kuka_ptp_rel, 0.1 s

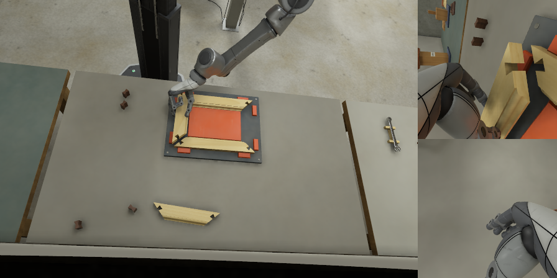R joints 38 23 -35 131 -11 -59 140, 607 -10 558, 44 88 17, 89 -45 2, 104, tips 9 -10 133, 25 112 135, 7 113 135, -11 113 131. L joints -35 78 -27 119 -49 -14 44, 344 439 67, 54 38 -75, -46 88 11, 20, tips 14 -26 134, 17 -74 135, 7 -49 68, -11 -47 60. Torso joints 884. Base. Camera 772 671 955, -40 -9 -91, -49 86 14

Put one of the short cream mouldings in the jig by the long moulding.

L: PTP_REL {A1 0.06, A2 -0.35, A3 -0.01, A4 -0.30, A5 -0.11, A6 0.20, A7 -0.14}
L: GRIP(4.4)
